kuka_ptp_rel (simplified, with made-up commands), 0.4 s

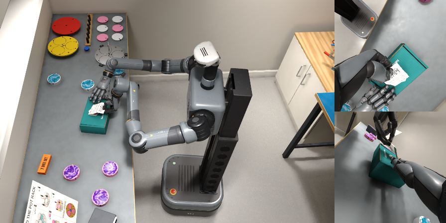R joints 31 38 -13 79 91 -71 -60, 640 -203 883, 12 31 -94, 32 89 33, 27, tips 58 103 74, 33 141 98, 6 152 102, -22 144 97. L joints 68 25 -66 98 51 -92 -110, 607 -52 981, 84 -11 -52, 51 -16 85, 0, tips 22 -56 116, 25 -67 125, 6 -65 125, -13 -40 67. Torso joints 658. Base. Camera 263 1069 2408, -2 -62 -79, -100 -4 5

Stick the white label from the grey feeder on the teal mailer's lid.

R: PTP_REL {A1 -0.15, A2 -0.48, A3 -0.02, A4 -1.67, A5 0.12, A6 0.14, A7 -1.77}
R: GRIP(28.0)
R: SET_index({index_x 0.4, index_y -0.3, index_z 1.1})
L: PTP_REL {A1 0.02, A2 -0.05, A3 -0.01, A4 -0.14, A5 0.02, A6 0.05, A7 -0.06}
L: GRIP(0.5)
